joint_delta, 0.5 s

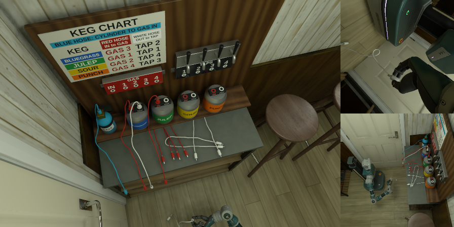R joints 5 52 -5 121 -61 80 19, 378 -96 396, 47 85 -23, -86 39 -31, 10, tips 15 34 124, 24 59 125, 7 59 125, -10 43 56, -22 42 51. Torso joints 102. Base. Camera 400 55 2057, 41 -9 -91, -22 -98 0

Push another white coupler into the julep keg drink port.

R498499501500498499496490t503525490i497488495m499486493r500500500l500500500 B500500500
